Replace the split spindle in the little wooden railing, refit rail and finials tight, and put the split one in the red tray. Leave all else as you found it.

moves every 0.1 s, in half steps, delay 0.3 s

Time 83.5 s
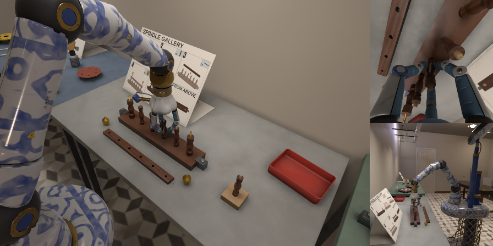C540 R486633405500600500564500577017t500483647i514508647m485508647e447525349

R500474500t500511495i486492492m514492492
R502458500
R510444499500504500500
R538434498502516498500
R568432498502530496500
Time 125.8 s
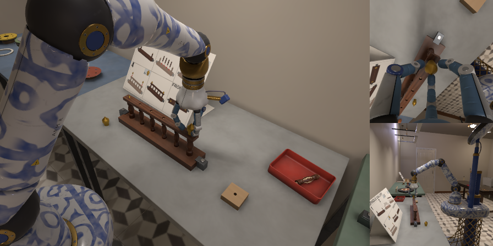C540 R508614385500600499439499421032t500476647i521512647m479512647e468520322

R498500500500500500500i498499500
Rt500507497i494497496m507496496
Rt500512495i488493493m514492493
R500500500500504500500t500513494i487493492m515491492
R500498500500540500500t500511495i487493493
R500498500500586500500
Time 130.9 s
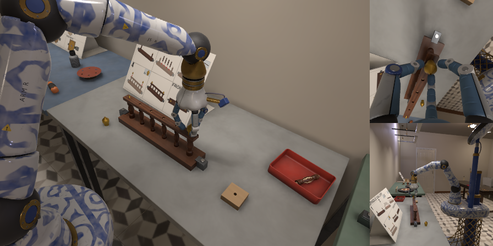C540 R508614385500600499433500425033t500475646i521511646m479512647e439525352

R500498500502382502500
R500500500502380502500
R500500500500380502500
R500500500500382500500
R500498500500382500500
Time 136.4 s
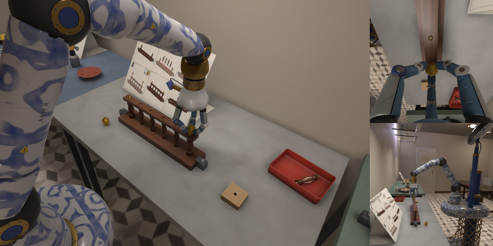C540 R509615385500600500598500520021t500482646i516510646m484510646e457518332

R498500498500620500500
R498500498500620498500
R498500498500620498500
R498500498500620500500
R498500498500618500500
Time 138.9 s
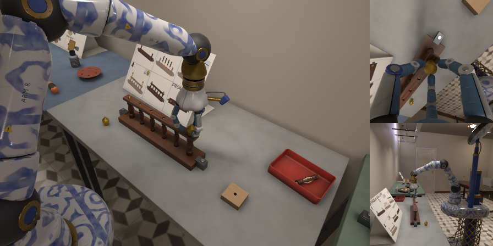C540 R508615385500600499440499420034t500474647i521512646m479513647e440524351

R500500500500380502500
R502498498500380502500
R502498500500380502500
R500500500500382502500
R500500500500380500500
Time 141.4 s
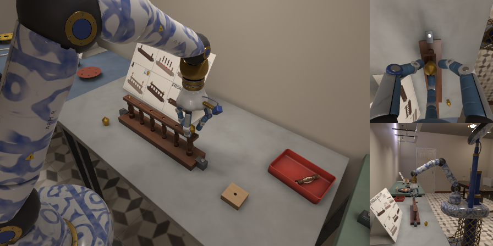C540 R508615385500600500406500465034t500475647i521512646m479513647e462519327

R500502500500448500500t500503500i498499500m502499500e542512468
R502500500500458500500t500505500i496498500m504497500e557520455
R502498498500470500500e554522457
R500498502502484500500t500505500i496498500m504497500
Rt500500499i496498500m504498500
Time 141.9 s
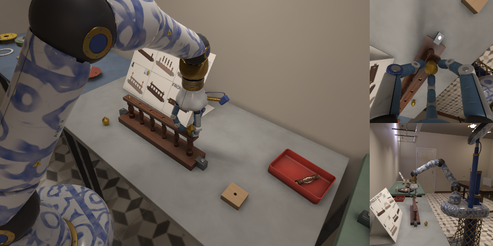C540 R508615385500600499440499420032t500476647i521512646m479512647e468520323

Rt500499500i496498500m502499500
Rt500504498i497498498m504498498
R500500500500508500500t500511496i489493494m511493494
R500500500500550500500t500516494i483490490m517490490
R498498500500594500500t500517493i480488488m520488488
R498498500500614500500t500519491i477488485m523486485
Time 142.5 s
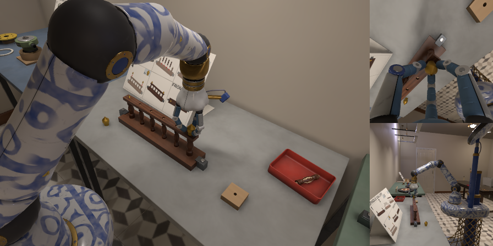C540 R508615385500600500449500414025t500479646i517510647m483510647e474523317

R498498498500620500500t500521489i474486483m525485483
R498498498500622500500t500523487i471486480m527483480
R498498498500620498500t500524486i470485479m528483479
R498498500500620498500
R498498500500620500500
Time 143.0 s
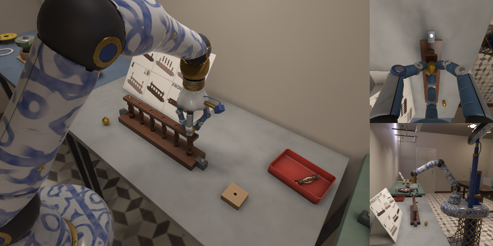C540 R508615385500600500403500477020t500482646i516508646m485509646e470521321

R498498498502620500500
R498498498502620500500
R498498500500620500500
R498498500500622500500
R498498500500620498500
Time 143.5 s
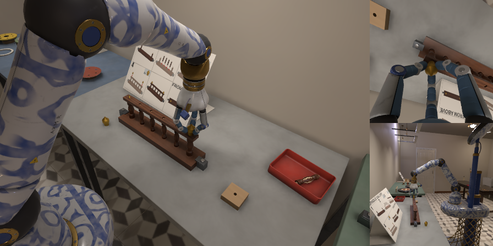C540 R509615385500600500437500578020t500482646i515509646m485509646e464519325

R498498498500620498500
R498498498500620500500
R498498500500620500500
R498498500500622498500
R498498498500620498500i471486479m529482478
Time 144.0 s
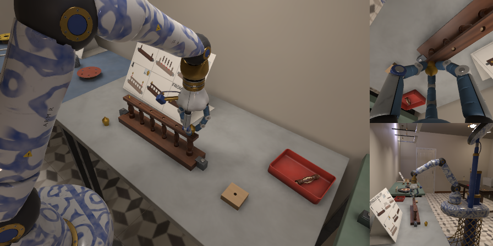C540 R509615385500600500533500594020t500482646i515509646m485510646e460519329

R498498498502620500500
R498498498500620500500
R498498498500620498500
R498498498500620498500
R498498498500620500500
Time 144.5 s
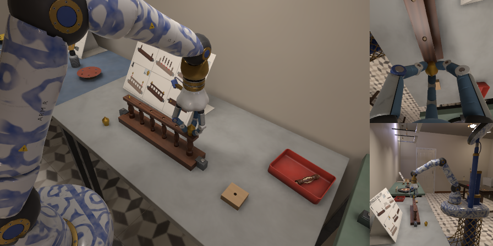C540 R509615385500600500600500500020t500483645i516509646m485510646e456518333

R498498498500620500500
R498498498500620498500i469487479m527481479
R498498498498620498500
R498498498498620500500
R498498498500616500500e489502511
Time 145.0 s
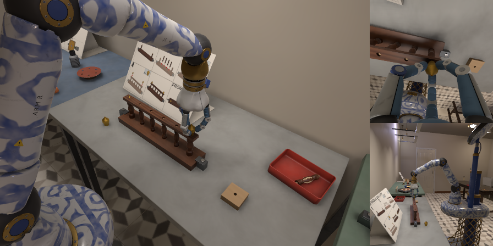C540 R509615385500600500544500410020t500483645i516509646m486510646e452519337

R496498496500592500500
R498498496500568500500i468490479m525479479
R498498496498558500500e485504515
R498498494498556500500i465493479m522477480e468516538
R500498498500486500500e506498494
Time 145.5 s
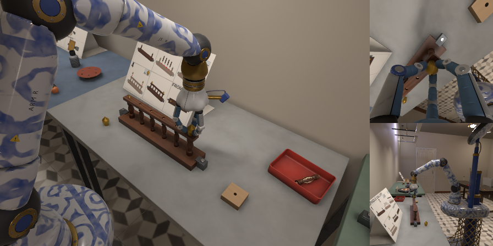C540 R508615386500600500445500416020t500482646i518507646m488512645e448520341

Rt501524486i464495479m520477481
hold
Rt501524486i466491478m524477479
hold
R498498498500498500500t501516492i477491487m517486488
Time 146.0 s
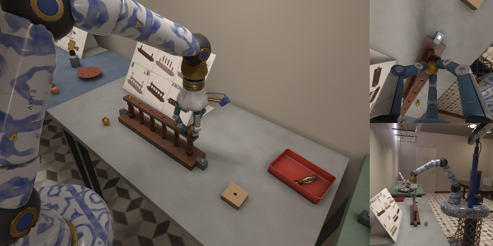C540 R509615386500600501433500426020t500482646i517508646m487511646e448520342

R496498498500492500500t500504498i494499498m504496498
R496498496500486502500t500499500i500501500m499500500
R496498498500484502500t500499500i501501500m499501500
R498494498500484500500t500499500i501501500m499502500
R498476498t500499499i501501499m498502499
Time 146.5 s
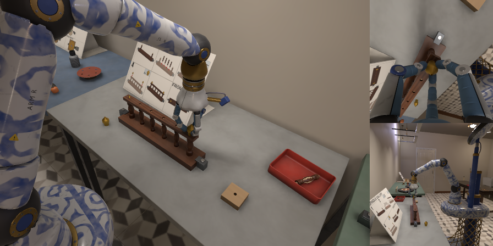C540 R509615386500600500435500424021t500481646i518508646m487511646e448520341

R494456500500488500500t500494499i505504499m492504500
R482444507502464498500t500493499i505504500m492503500
R467448516506434492500t500495501m493502501
R451468523511412483500m496500501
R439488528515400477500
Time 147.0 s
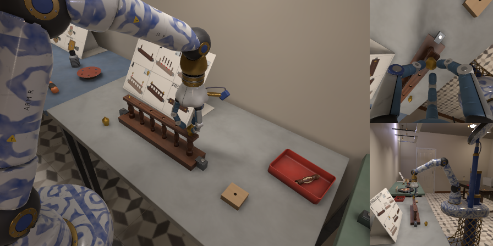C540 R508610385500600501444501417028t500477646i520510646m484513646e447518339

R435502528516398471500
R437508528518398465500
R437512528516398461500
R437516528514400457500
R440518530511402455500
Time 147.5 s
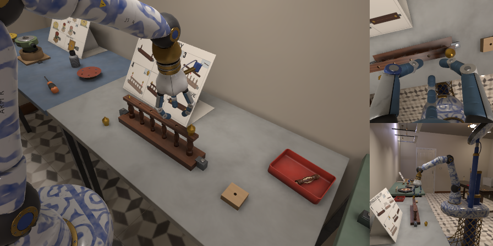C540 R495603392512598516522513403039t500472647i524513646m476514647e438510325

R439518528507404454500
R438518530499402452500
R438518530491402452500
R438520532485402453500
R438520532481404455500
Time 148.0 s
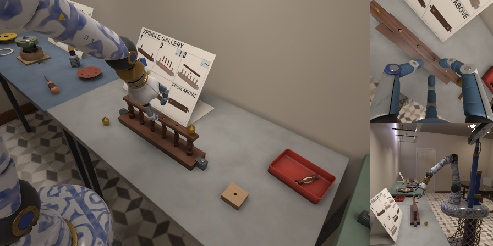C540 R478607400523587544593495463039t500472647i524513646m476514647e432507313

R438520532477402455500
R438520532476402457500
R440520534470402462500
R442520533466402466500
R444520533464402472500
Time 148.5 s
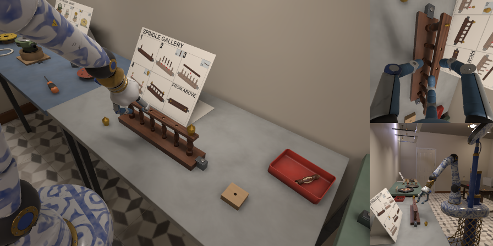C540 R462612409516585550575456550039t500472647i524513646m476514647e432508317

R444520531462400474500
R444522533463398478500
R444524533465398482500
R446528531467396488500
R448532531471398492500
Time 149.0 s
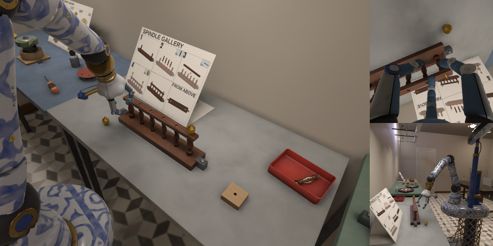C540 R445618417505595531488470595039t500472647i524513646m476514647e436512331

R450538529478410495500
R455542525486428497500
R469542516492458498500
R480536509498484500500
R492520502
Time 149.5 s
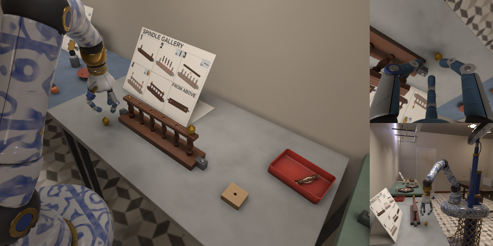C540 R432626424500600506417497555039t500472647i524513646m476514647e442525351

hold
hold
hold
hold
hold
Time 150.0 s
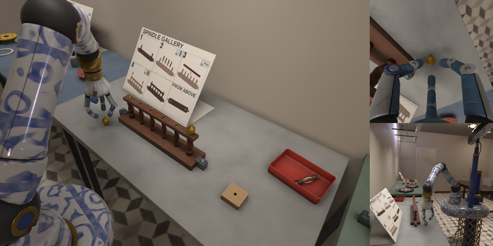C540 R425634427500600500405500531039t500472647i524513646m476514647e442531358

hold
R502512502t500501500m501499500
R502524502t500504499i495498499m505496498
R502530500t500502500i499500501m502498500
R500532500t500505500i496499501m504497500
R500530500i497499501m503499501
R500526500t500505500i495498500m504498500
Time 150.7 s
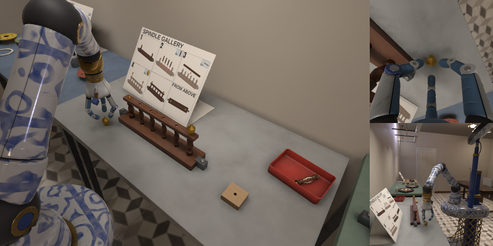C540 R426637427500600500405500531037t500473647i524513646m477513647e442532359

R500514498t500505500i495497500m504498500
R500504498t500505500i495497500m505497500
R500500500t500500501i495497500
Rt500503499i495497498m504497498
R500498500498498500500t500509496i489494494m510494494
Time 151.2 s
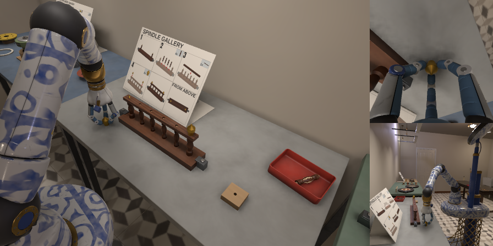C540 R426643427500600500405500531027t500479647i519511647m482510647e443535361

R500484500498492500500t500514493i484491490m516491490
R502466500500482500500i484491490
R504448502500456500500
R508436502500428498500
R518428505500410500500
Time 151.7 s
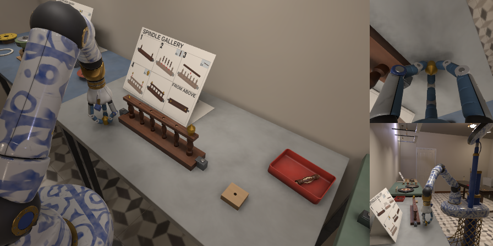C540 R426641427500600500404500527021t500481646i516510646m484509646e443535361

R526424504498400500500i485491492
R537428508498396500500
R545432511498394500500
R553442513500396500500
R559450515500396500500
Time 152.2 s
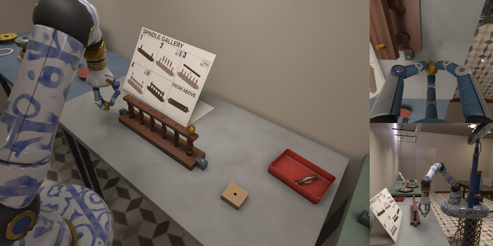C540 R430623428500600500412500453021t500482646i516510646m484509646e449530355

R559456515498404498500
R555464513498418498500
R545480509500446500500
R534494506500472500500
R518500505
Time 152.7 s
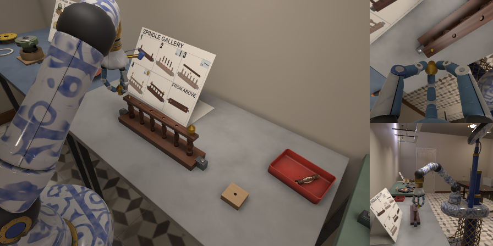C540 R445609432500600500485500401021t500482646i516510646m484509646e459533353

hold
R500500500500500500500
hold
hold
hold
hold
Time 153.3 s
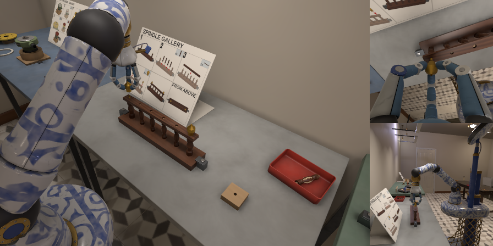C540 R451607433500600500504500400021t500482646i516510646m484509646e462535353

R500500500
R498506498
R498510498
R500510500
R500510500
R498510500
R498510498
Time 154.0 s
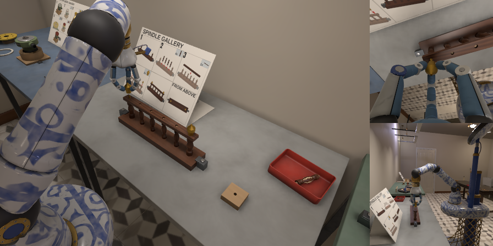C540 R451609433500600500504500400021t500482646i516510646m484509646e462535353

R500510498
R500510500
R500510500
R500510500
R500510500
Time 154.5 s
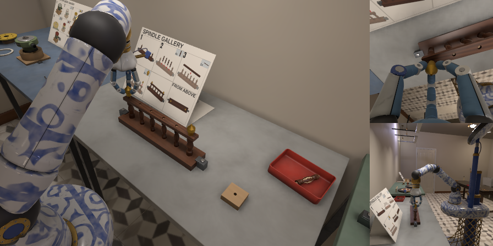C540 R451611433500600500504500400021t500482646i516510646m484509646e463536353

R500508500
hold
R500498500
hold
R498500500
hold
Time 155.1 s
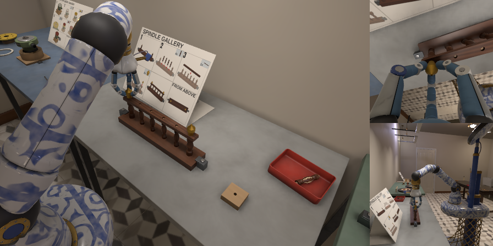C540 R451614433500600500504500400021t500482646i516510646m484509646e463537354

hold
Ri485490492m514490492
R498500498500522500500t500514493i483489490m516489490
R498500498500568500500m517489490
R498500500502604500500t500515493i482490490
R498500500502618500500
R498500498500620500500
R498500498500622500500
R498500498500622500500m515489491
